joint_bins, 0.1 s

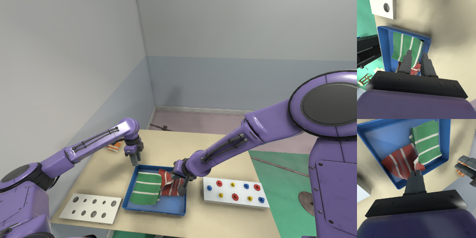R joints 137 -1 35 127 -22 3 53, 349 36 952, 9 48 -87, 12 87 49, 2. L joints 59 56 111 105 -48 -127 1, 419 243 936, -33 -3 -94, 94 -3 -33, 26. Torso joints 817. Base. Head 3 44. Camera 132 5 1537, 72 4 -70, 5 -100 0

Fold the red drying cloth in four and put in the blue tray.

134 132 134 125 133 105 130 0 128 128 128 128 128 128 128 72 128 128 128 128 128 128
